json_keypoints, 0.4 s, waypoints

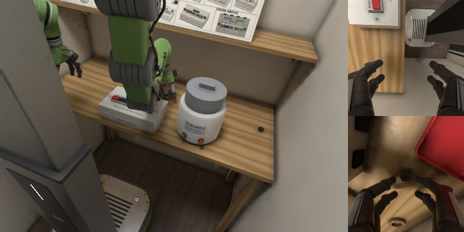R 486 -162 813, 12 -21 -97, 86 50 0, 39, tips 19 -28 147, 18 27 147, -18 27 147, -18 -27 146. L 194 188 958, 0 0 -100, -100 -1 0, 99, tips 18 58 147, 18 -58 147, -18 -57 147, -18 58 146. Base. Camera -312 -427 1442, 70 20 -68, 35 -93 8
{"right": {"points": [471.3, -137.2, 929.8, 460.2, -176.9, 813.3, 511.3, -147.1, 813.3], "thumb": [18.5, -27.8, 146.7], "index": [18.4, 27.4, 146.8], "middle": [-18.4, 27.4, 146.6], "ring": [-18.4, -27.1, 146.2]}, "left": {"points": [193.8, 187.8, 1077.6, 134.2, 187.9, 957.6, 253.4, 188.8, 957.6], "thumb": [18.2, 57.7, 146.7], "index": [18.4, -57.5, 146.7], "middle": [-18.4, -57.4, 146.5], "ring": [-18.4, 57.8, 146.3]}, "base": [0.0, 0.0, 0.000]}

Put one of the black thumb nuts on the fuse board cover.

{"right": {"points": [470.7, -136.7, 915.8, 459.9, -177.1, 799.5, 511.0, -147.1, 799.4], "thumb": [18.5, -27.7, 146.4], "index": [18.4, 27.3, 146.6], "middle": [-18.4, 27.7, 146.6], "ring": [-18.4, -27.4, 146.2]}, "left": {"points": [194.1, 187.8, 1077.8, 134.2, 187.9, 957.8, 254.2, 188.8, 957.8], "index": [18.4, -57.3, 146.9], "middle": [-18.4, -57.3, 146.2]}, "base": [-0.6, -0.4, 0.000]}
